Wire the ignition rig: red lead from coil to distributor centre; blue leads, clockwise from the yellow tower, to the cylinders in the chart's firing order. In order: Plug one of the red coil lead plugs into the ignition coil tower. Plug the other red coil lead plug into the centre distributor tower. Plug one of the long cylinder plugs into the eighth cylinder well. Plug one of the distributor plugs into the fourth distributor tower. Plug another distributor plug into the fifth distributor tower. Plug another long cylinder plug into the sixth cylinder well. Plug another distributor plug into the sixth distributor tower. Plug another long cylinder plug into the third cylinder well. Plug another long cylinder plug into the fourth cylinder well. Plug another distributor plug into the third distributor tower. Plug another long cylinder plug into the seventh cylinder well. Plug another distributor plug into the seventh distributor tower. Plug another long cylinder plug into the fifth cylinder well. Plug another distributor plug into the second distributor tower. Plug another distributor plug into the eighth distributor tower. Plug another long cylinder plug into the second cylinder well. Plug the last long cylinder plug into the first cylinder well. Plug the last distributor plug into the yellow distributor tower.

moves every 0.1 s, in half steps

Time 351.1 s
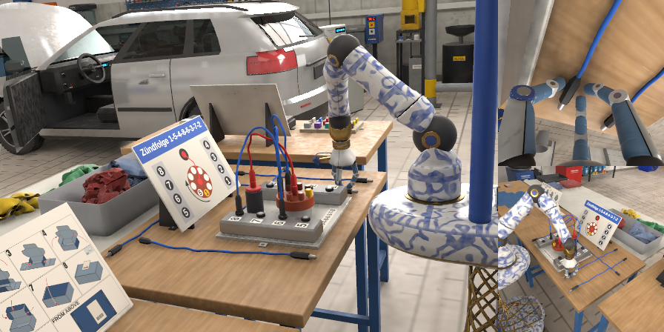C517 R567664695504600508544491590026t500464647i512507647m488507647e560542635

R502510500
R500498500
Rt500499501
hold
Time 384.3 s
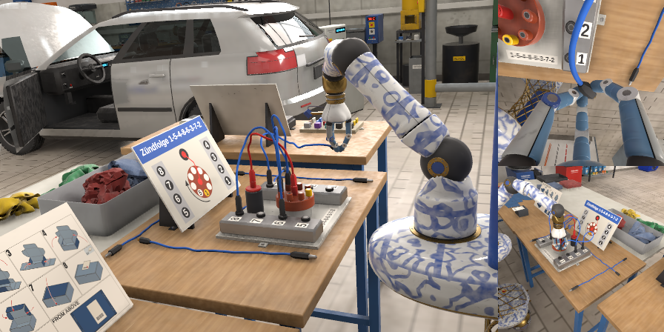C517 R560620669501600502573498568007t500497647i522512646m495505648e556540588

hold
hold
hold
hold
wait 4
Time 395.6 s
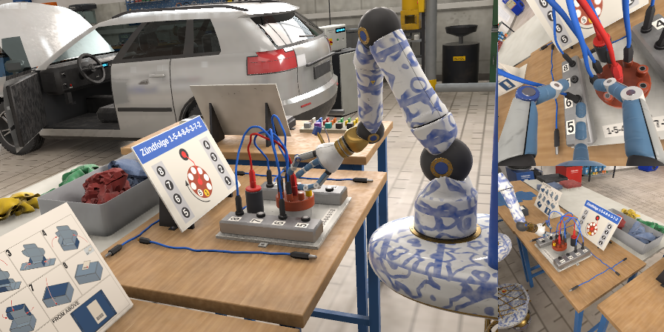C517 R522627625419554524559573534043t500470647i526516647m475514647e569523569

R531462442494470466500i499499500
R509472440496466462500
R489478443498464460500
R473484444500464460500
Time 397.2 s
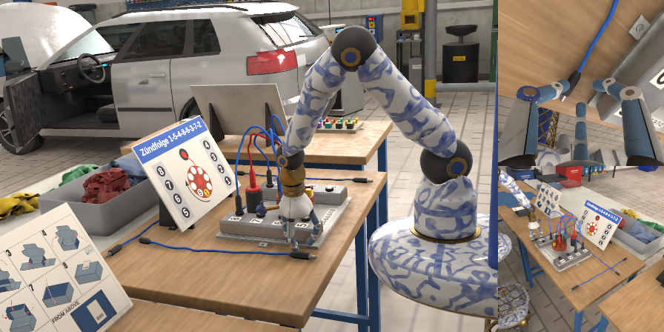C517 R516659582504599510540489591042t500471647i525515647m475514647e549530543

R500504502
hold
hold
Rt500493500i491495500m509495500
Ri493496501m508496501
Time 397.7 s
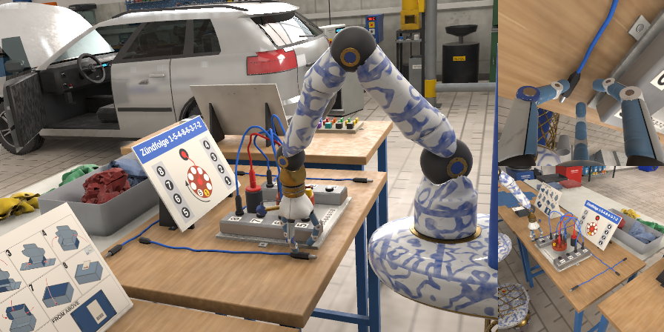C517 R516659582503599510540490591041t500470647i524514647m476514647e549531543

Ri492495501m508495501
Ri491495499m509495499
Ri493496499
hold
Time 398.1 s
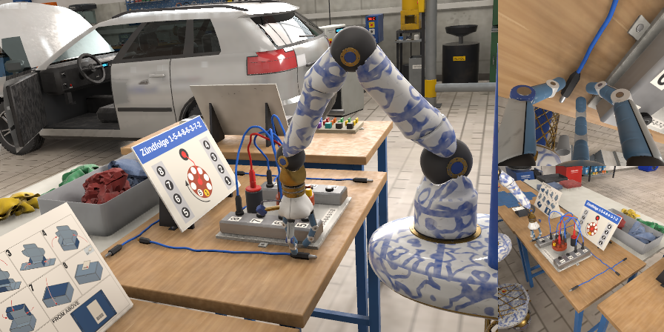C517 R516659582503599510540490591029t500465647i514508647m486508647e549531543

Rm502499499
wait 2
R500502500
R502506500500500498500
R502510500
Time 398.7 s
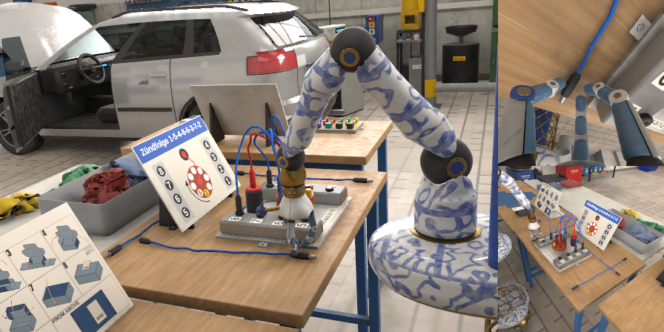C517 R516659582503599510540490591026t500465647i512507647m488507646e548531543

R500510500
R500510502
R502510502
R502510502
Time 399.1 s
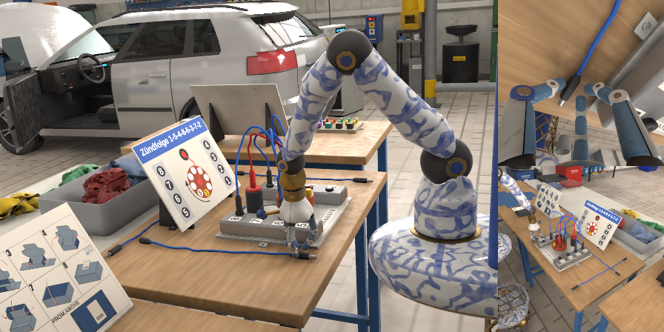C517 R516662582504599510540490591026t500465647i512507647m488507646e547532544

R500512500
R500512500
R500510500
R502510502
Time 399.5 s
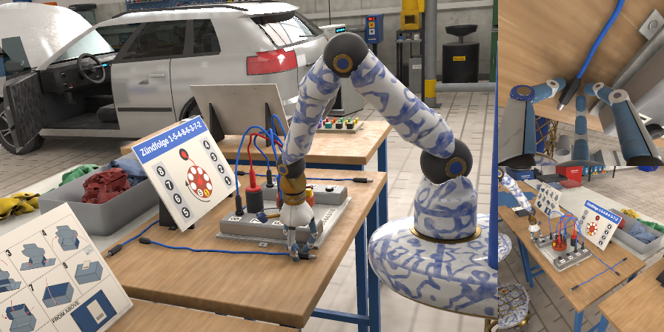C517 R516664582504599510540490591026t500465646i512507647m488507646e545534545

R500500500
R500498500t500498501
Rt500499501
hold
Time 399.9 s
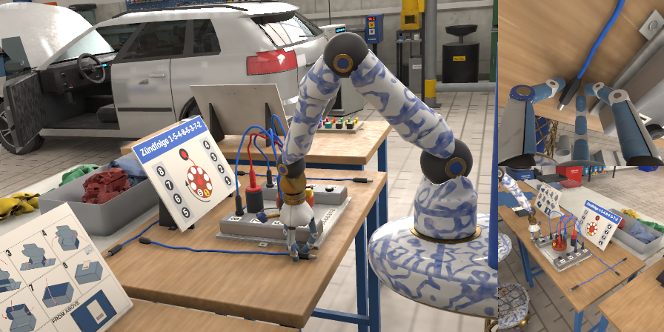C517 R516664582504599510540490591026t500464647i512507647m488507646e545534545

hold
hold
R502508502t500501499
R502514502
R502516502t500501499
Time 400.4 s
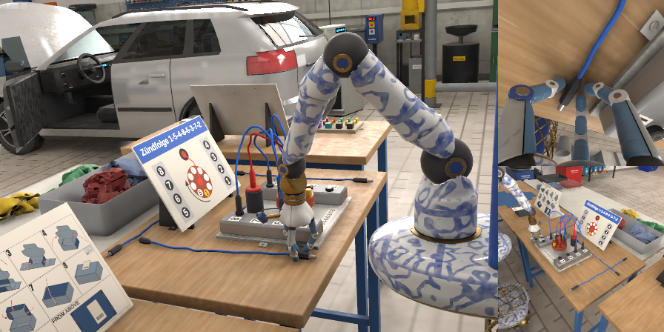C517 R516664582503600509540490591026t500465646i512507647m488507646e545534546

hold
Rt500500502
R502510502502500498500t500500503
Rt500500505
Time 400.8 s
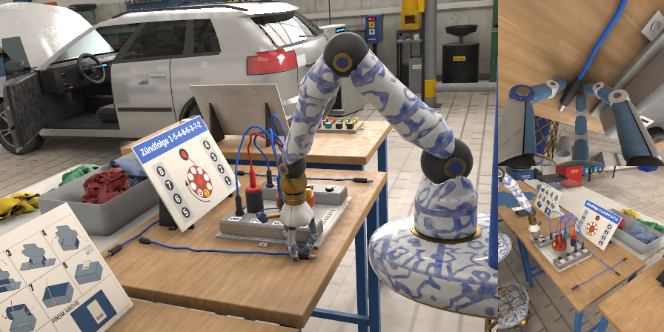C517 R516664582503600508540492591025t500466646i512507647m488507646e545534547

R502512504t500499501i497498500m502499500
Rt500505500i495497500m504498500
Rt500507499
Rt500504500i495497499m504498500
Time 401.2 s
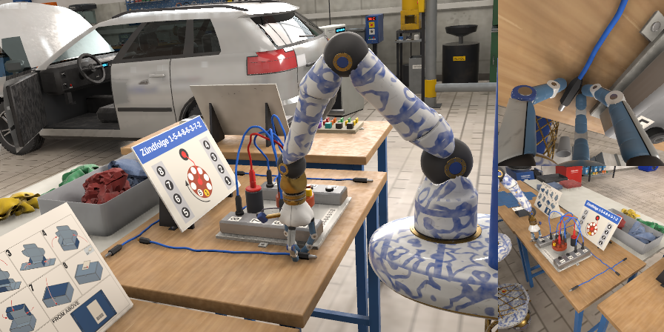C517 R516664582502600507540492591019t500467646i508505647m491505646e545533547

Rt500504500i495497499m504497500
Rt500504500i496498500m504497500
Rm504498500
hold
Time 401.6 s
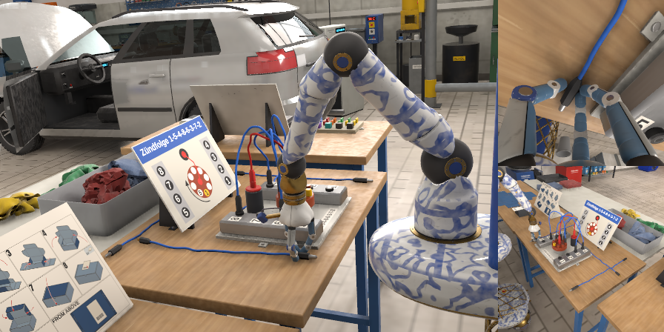C517 R516664582502600507540492591016t500467646i506503648m493503648e545533547

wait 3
Rt500503499i493497496m507497496
Rt500511497i483491489m517491489
Rt500521492i473485478m527485478
Rt500526490i467483470m533483470
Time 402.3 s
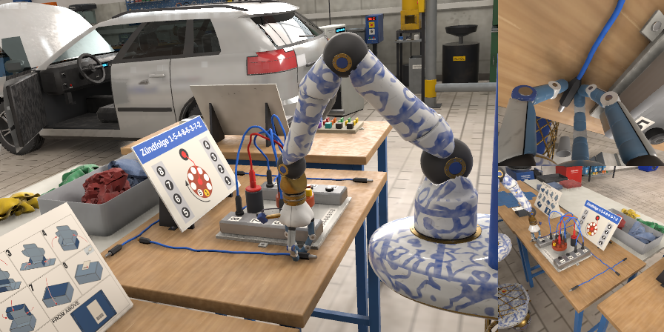C517 R516665582503600507540492591011t500470645i505500647m495500647e545534547

hold
hold
hold
R502500500
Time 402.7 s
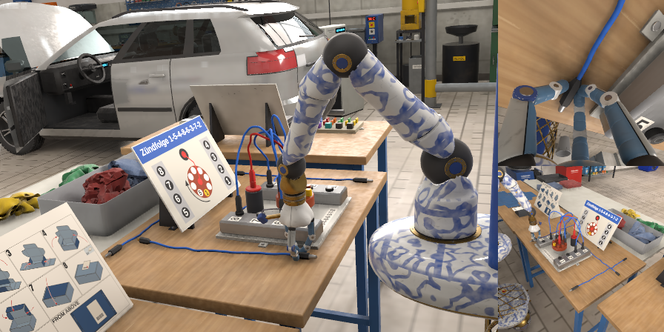C517 R516665582503600508540492591010t500471645i505499646m495500646e545534546

R500490496
R497472480500496498500
R496458460498490496500
R499452436496484492500
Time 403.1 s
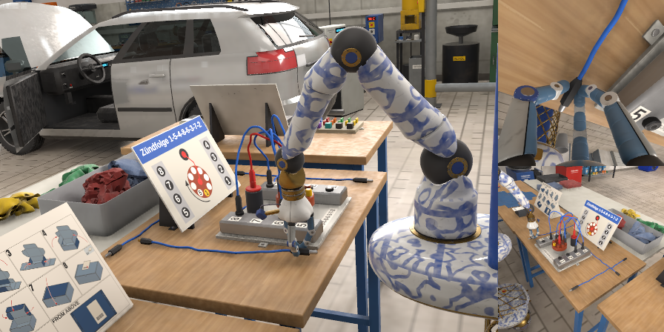C517 R516658576505600508535491593009t500472645i505500646m495500646e549531542

R503452414495478488500
R514454397495474486500
R522454387497470484500
R534456386499466482500
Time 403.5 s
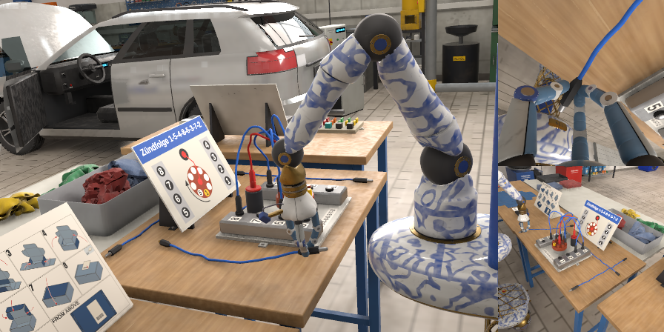C517 R518649557512599507518491598009t500472645i505500646m495500646e559525532

R544458386501464480500
R556456393507462478500
R564452399511460481500
R569442410519458487500
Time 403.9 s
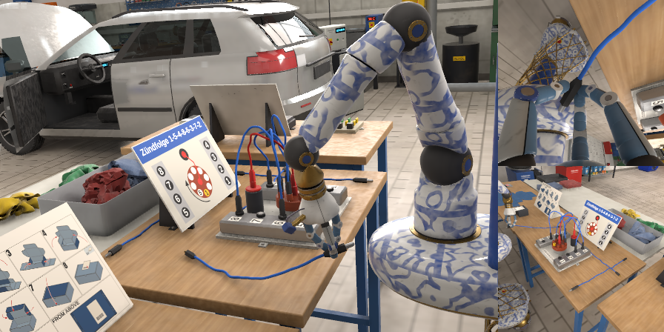C517 R531638531522595520484483597009t500472645i505500646m495500646e572520526

R562434431522462495500
R507442484517490513500
R446460539508522532500
R412480571496540538500
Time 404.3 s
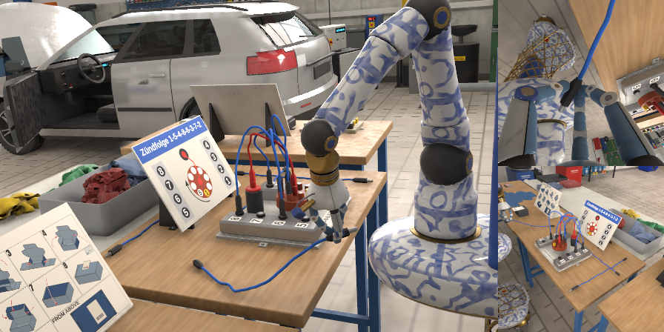C517 R528627532508595530488471595009t500472645i505500646m495500646e583516531

R405496581488544539500
R403506581484542543500
R400508577481536547500
R396504572481530553500
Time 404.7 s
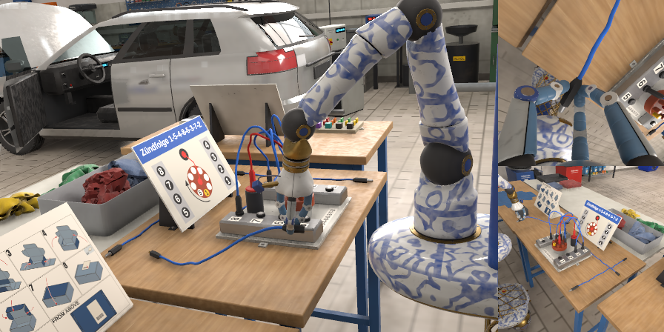C517 R507628548485597518523486596009t500472645i505500646m495500646e580517535

R394500570483526557500
R396494570487524559500
R400486575493522562500
R409480583499522562500
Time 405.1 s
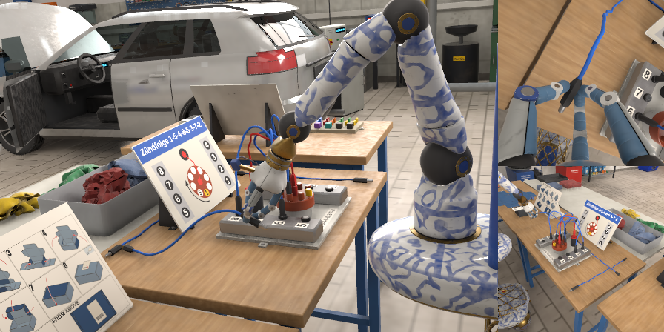C517 R484626563449585515541508591009t500472645i505500646m495500646e574518538

R419476592505526562500
R433480598513532561500
R448486601519536559500e430530496
R470500601531542552500e409548473
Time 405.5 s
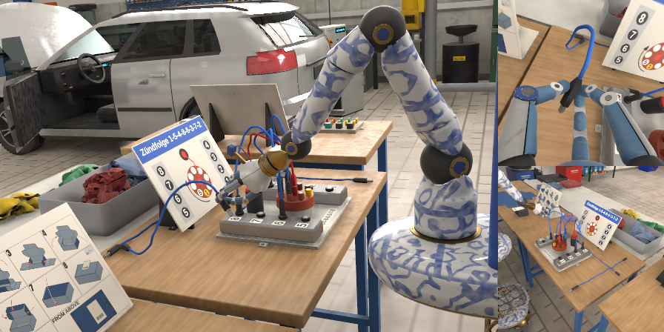C517 R470622585425555538556521580009t500472645i505500646m495500646e564522541

R495514600542550542500
R515508595548556533500
R531498596553560527500
R547496591549566517500
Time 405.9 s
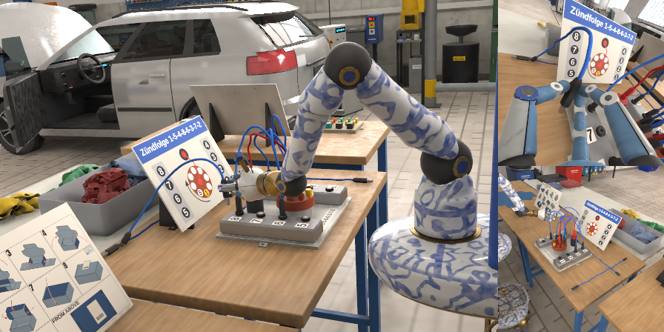C517 R474622607441520578581512558009t500472645i505500646m495500646e543537529

R558502583544570508500
R572518568534574502500
R579540550524572495500
R570556530514558493500
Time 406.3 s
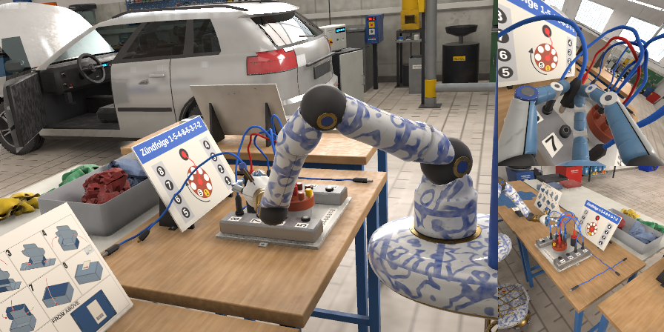C517 R489626621486500599599503514009t500472645i505500646m495500646e529557524

R553560515508542492500
R532550506504524494500
R516534503500512498500
R506518502
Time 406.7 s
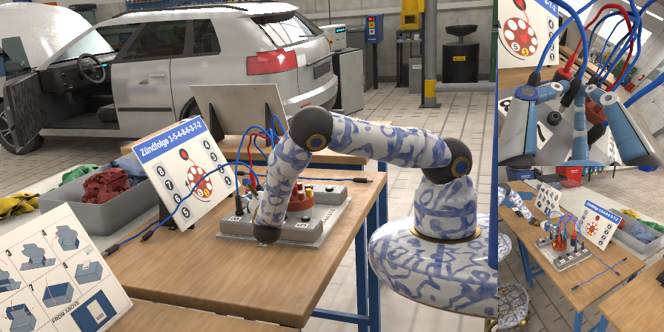C517 R496636622502498600600500498009t500472645i505500646m495500646e523568526

hold
hold
hold
hold
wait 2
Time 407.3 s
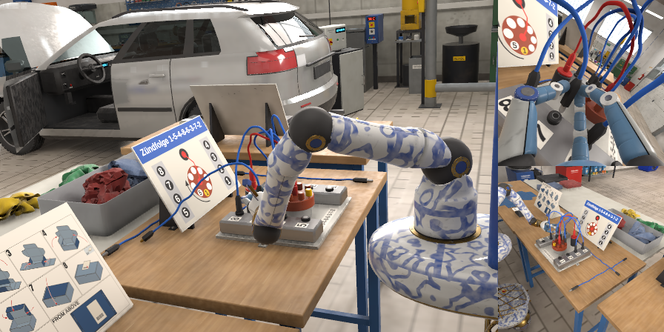C517 R496636622502498600600500498009t500472645i505500646m495500646e523568526

hold
R500502500502500502500
R498506498502500504500
R498508498502500506500
R498510498
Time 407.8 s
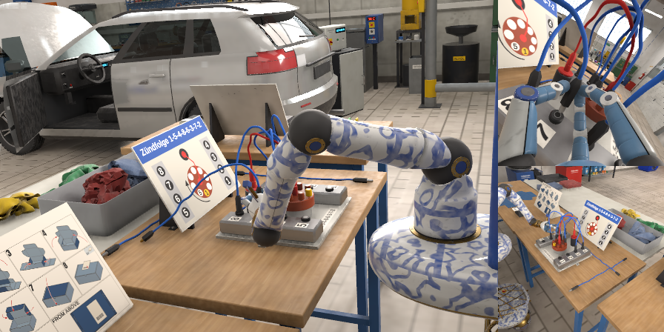C517 R496637622502497600600502498009t500472645i505500646m495500646e522570526

R500510500502500502500
R500510500
R500510500
R500510500
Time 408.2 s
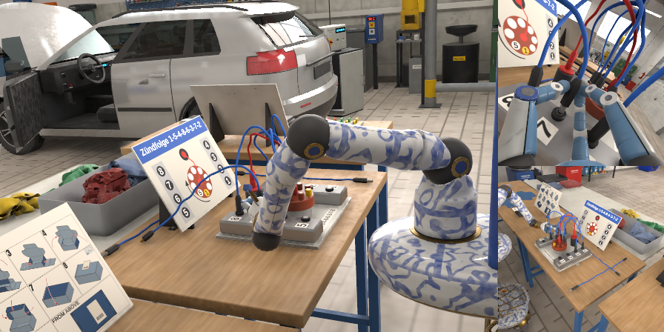C517 R495639622502496600600503498009t500472645i505500646m495500646e521572526

R500508500
R500508500
R502510500
R502508500
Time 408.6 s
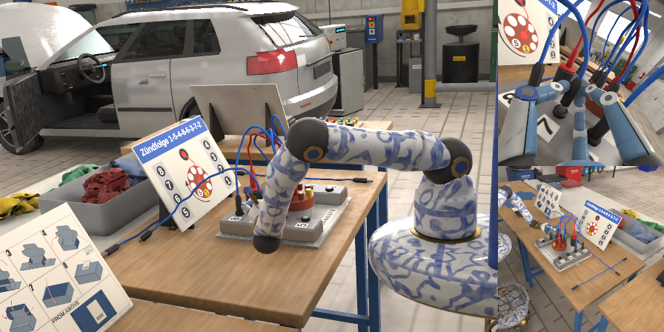C517 R495641622502496600600503498009t500472645i505500646m495500646e521574526

hold
hold
R500500500t500516494i476488482m524488482
R500498500498500500500t500505499i492496496m508496496
R498496502490502499500t500499500i501500500m499500500
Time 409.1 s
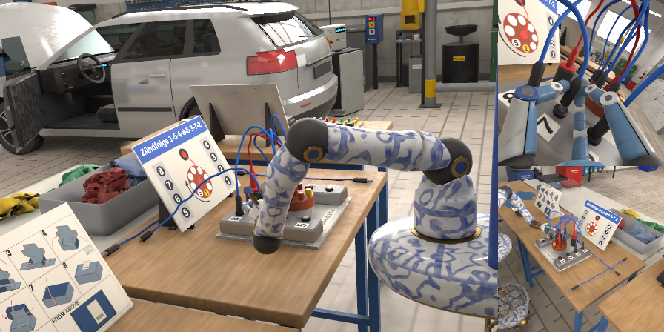C517 R495641622502497600600504498010t500471645i505500647m495500647e521574526

R496496502482508499500t500499500i501500500m499500500
R492494502472520500500t500499499i501501499m499501499
R488494501464532502500t500498499i501501499m499501499
R490494503458538504500t500495500i505504499m495503499
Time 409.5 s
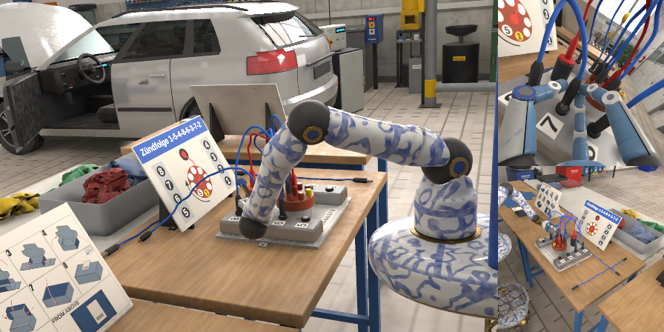C517 R494641622516516597599502483015t500469645i507501647m493502647e523565534

R490492505456538508500t500493501i509507499m490507499
R494492504462526508500t500496502i515511500m484511500
R498494504468514508500t500499501i512509500m484511499
Rt500503501i507505501m492506501
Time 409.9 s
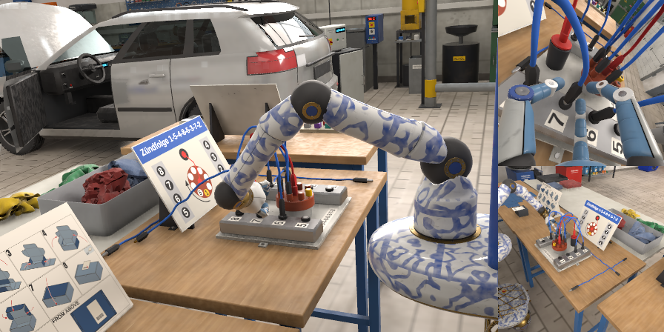C517 R493640622533543584593500464038t500464646i519510646m480511646e526556546

R500498502494502502500t500504500m498501500
Rt500504500m502499501
Rt500504500
Rt500504500
